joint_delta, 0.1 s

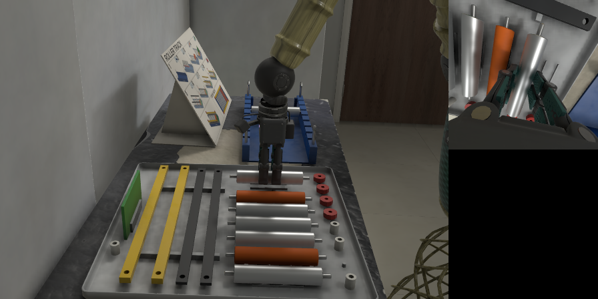R joints 151 -13 16 120 6 -29 18, 599 -27 817, 0 0 -100, -5 -100 0, 31. Torso joints 479. Base. Camera 720 989 1335, -1 -91 -41, -100 1 1

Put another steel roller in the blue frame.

R541519496505493459494469 B500500500
